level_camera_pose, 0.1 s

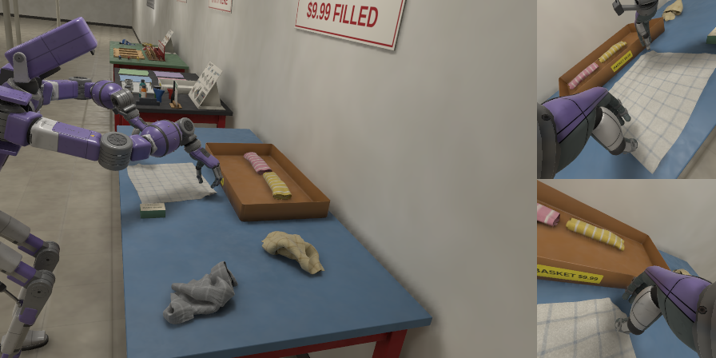R -153 635 1485, 0 100 5, 98 1 -18, 38, tips 15 21 124, 21 73 125, 4 73 125, -12 74 122. L -455 613 1678, -8 99 -9, -100 -8 -1, 35, tips 15 -22 124, 21 -71 126, 4 -71 125, -13 -72 122. Base. Camera 694, 5 37 93, 99 -12 0
R462659621500600505598501482038t500500500i500500500m500500500r500500500 L386653669492599491400492499035t500500500i500500500m500500500r500500500 B500500500

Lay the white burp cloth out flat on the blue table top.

R464664622501600505598500479038r500501500
